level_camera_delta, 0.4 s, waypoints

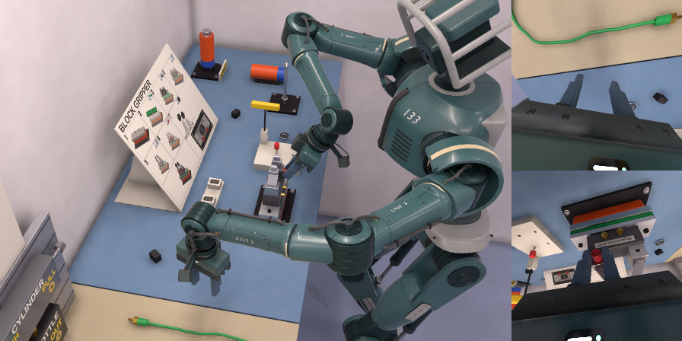R 105 1027 1129, -49 87 10, -20 0 -98, 19. L -95 1070 795, 1 100 0, -84 1 55, 46. Base. Camera 1161, 1 67 74, 100 -2 0

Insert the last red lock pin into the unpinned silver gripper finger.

R503496500499501500510 L500501500 B500500500
